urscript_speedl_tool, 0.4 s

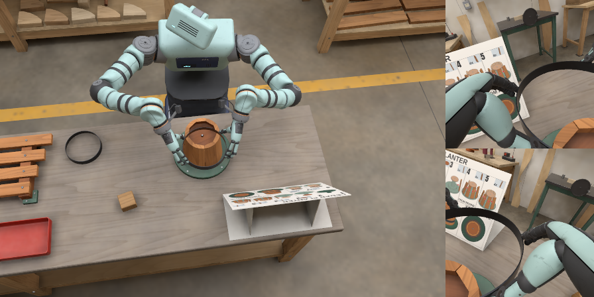R -83 1335 661, 48 87 9, 15 2 -99, 81, tips 13 -11 102, 18 90 104, 4 90 105. L 64 1335 688, -49 86 -12, -25 -1 97, 81, tips 13 14 101, 17 -87 104, 3 -90 105. Base. Camera 2381, 4 89 45, 100 -4 0

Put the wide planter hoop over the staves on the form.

speedl(in_tool([-0.012, 0.018, 0.006, 0.01, 0.01, 0.01]), a=5) # right
rq_move(24) # right
set_thumb([0.000, 0.000, 0.000]) # right
set_index([-0.001, 0.003, 0.000]) # right
set_middle([0.000, 0.000, 0.000]) # right
speedl(in_tool([0.003, -0.016, 0.013, -0.01, -0.01, -0.01]), a=5) # left
rq_move(24) # left
set_thumb([-0.009, 0.000, 0.000]) # left
set_index([0.000, 0.000, 0.000]) # left
set_middle([0.000, 0.000, 0.000]) # left
set_base([-0.027, 0.014, 0.003])
